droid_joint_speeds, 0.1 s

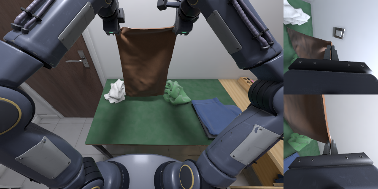R joints 9 26 71 61 -74 83 -54, 567 -148 1311, 78 -1 -63, 63 0 78, 3. L joints -44 19 -12 59 -37 67 118, 570 106 1310, 78 0 -62, 62 0 78, 3. Torso joints 451. Base. Head 0 49. Camera 50 0 1462, 66 0 -75, 0 -100 0

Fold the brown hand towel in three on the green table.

[0.11, 0.14, -0.10, 0.14, -0.11, -0.38, 0.11, 1.00, 0.16, 0.11, -0.05, 0.15, -0.01, -0.45, 0.06, 0.99, 0.000, 0.000, 0.000, 0.00, 0.00, 0.00]
